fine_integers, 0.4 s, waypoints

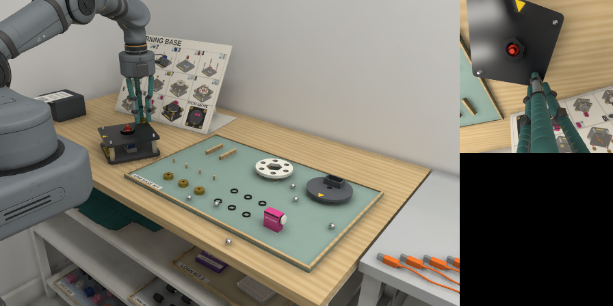R 554 306 877, 0 0 -100, -54 84 0, 24. Camera -171 -648 1319, 69 58 -43, 64 -77 1
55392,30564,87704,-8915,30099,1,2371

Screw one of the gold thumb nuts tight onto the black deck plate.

55333,30517,87678,-16148,26916,5,3416
